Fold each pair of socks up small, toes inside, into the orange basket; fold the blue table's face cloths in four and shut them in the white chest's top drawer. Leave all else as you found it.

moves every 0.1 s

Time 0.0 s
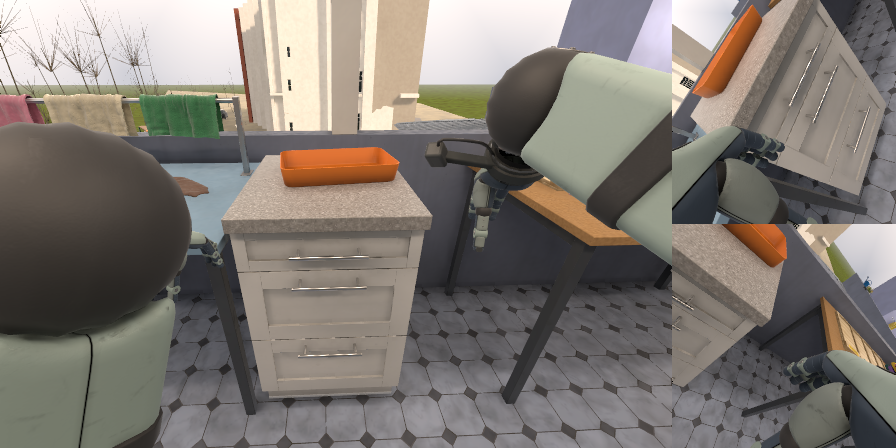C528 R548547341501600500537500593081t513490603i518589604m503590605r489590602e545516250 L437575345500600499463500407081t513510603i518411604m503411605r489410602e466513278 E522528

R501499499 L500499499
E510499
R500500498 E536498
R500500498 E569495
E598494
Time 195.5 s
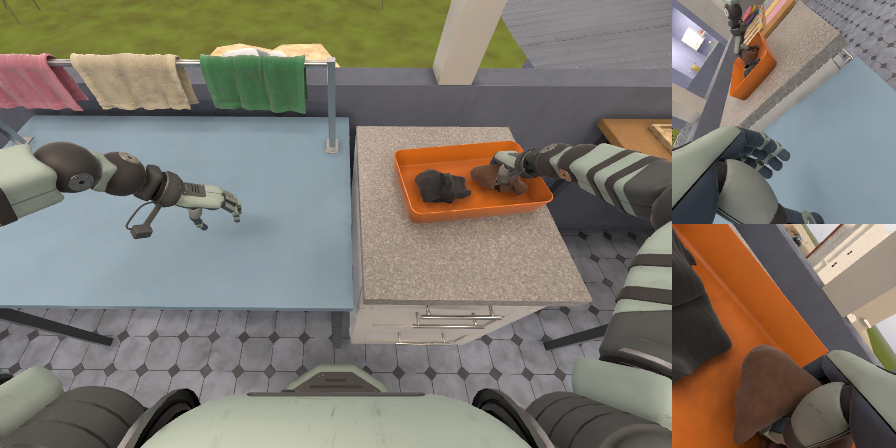C558 R603644382500600506492494599009t512523605i517546605m502543606r489539602e598561293 L433628336500600500406500465056t512495604i518426605m503427605r489426602e380549273 E500557

R500504498
R500504498
R500504498
R500504499i500490496
R500498499
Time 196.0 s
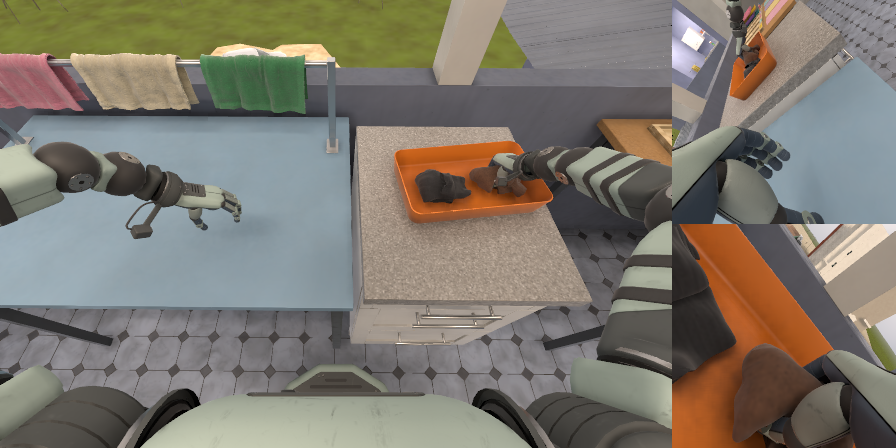C558 R603645382500600506492494599008t512523605i517546605m502543606r489539602e598563294 L433628336500600500406500465056t512495604i518426605m503427605r489426602e381549273 E500557

hold
hold
hold
R500499498
hold
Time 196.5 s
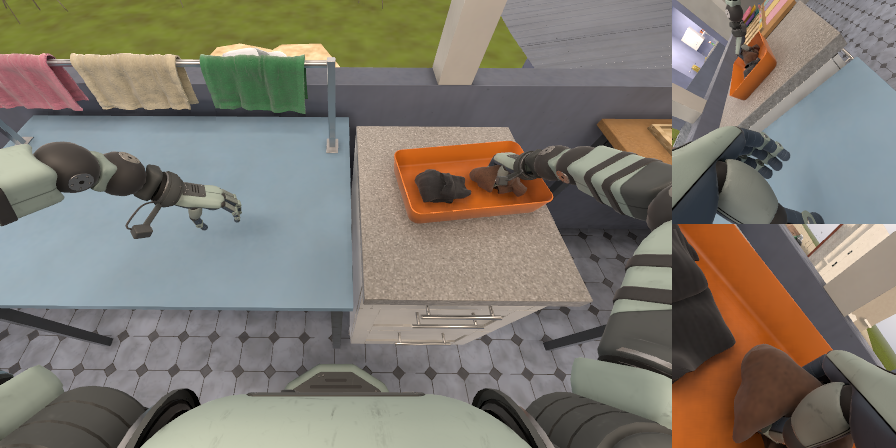C558 R603645382500600506492494599008t512523605i518546605m502543606r489539602e598562293 L433628336500600500406500465056t512495604i518426605m503427605r489426602e380549273 E500557

Rt501514497i499494498m501498499r500503501
Rt500491501i500518502m500521502r496526504
Rt500466497i500546496m500549497r498550498
Rt498456492i500552490m501554491r499555490
Rt499459486r501538488
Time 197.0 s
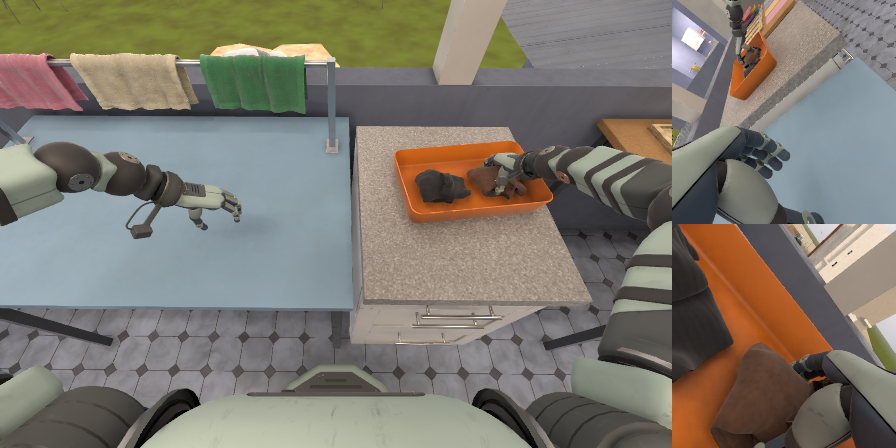C558 R603645382500600506492494599081t512489602i518593601m503593602r486592600e598562293 L433628336500600500406500465056t512495604i518426605m503427605r489426602e380549273 E500557

Rt499475488i500517492r504518492
Rt501492495m500506497r503507496
Rt501500500
Rm500501499
Rt501501501
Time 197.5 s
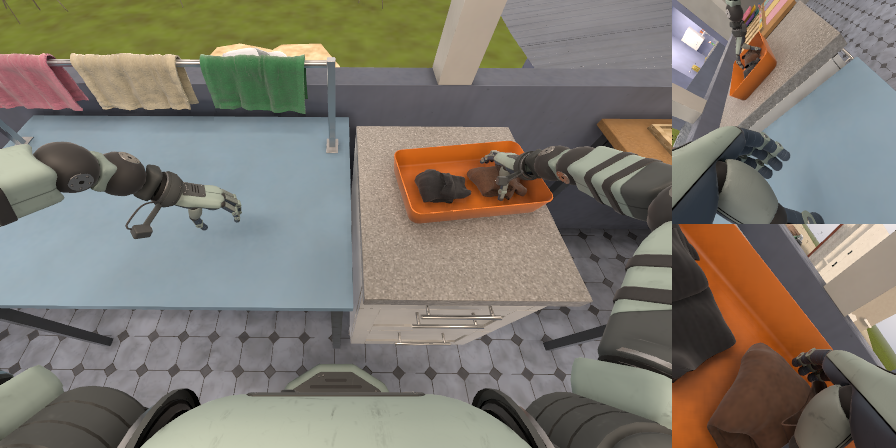C558 R603645382500600506492494599081t512475595i518602596m503603597r489604594e598562293 L433628336500600500406500465056t512495604i518426605m503427605r489426602e380549273 E500557

hold
hold
hold
hold
hold
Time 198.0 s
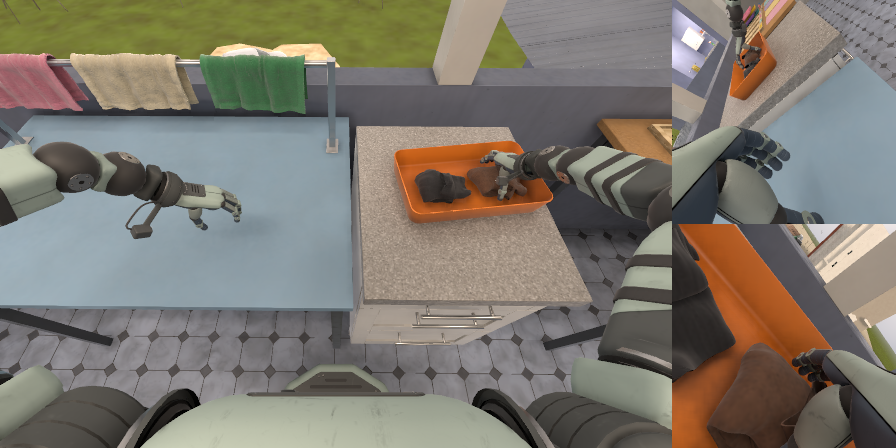C558 R603645382500600506492494599081t513476595i518602596m503603597r489604594e598562293 L433628336500600500406500465056t512495604i518426605m503427605r489426602e380549273 E500557

hold
hold
hold
hold
hold
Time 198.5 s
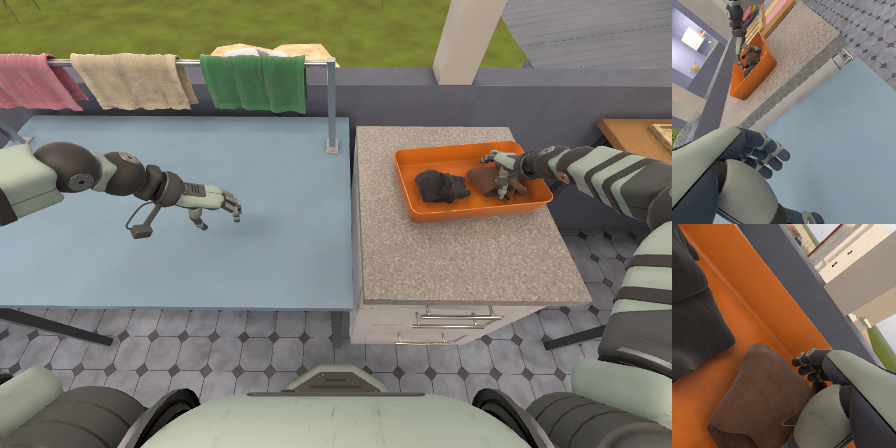C558 R603645382500600506492494599081t513476595i518602596m503603597r489604594e598562293 L433628336500600500406500465056t512495604i518426605m503427605r489426602e380549273 E500557

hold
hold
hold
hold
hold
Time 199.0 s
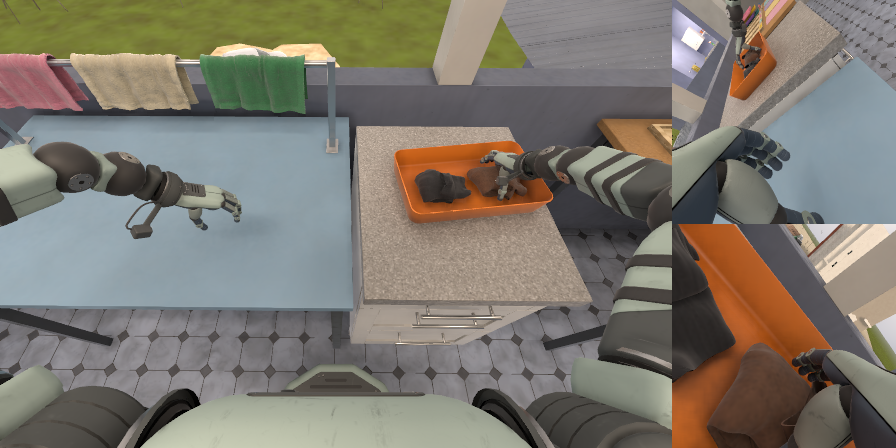C558 R603645382500600506492494599081t513476595i518602596m503603597r489604594e598562293 L433628336500600500406500465056t512495604i518426605m503427605r489426602e380549273 E500557

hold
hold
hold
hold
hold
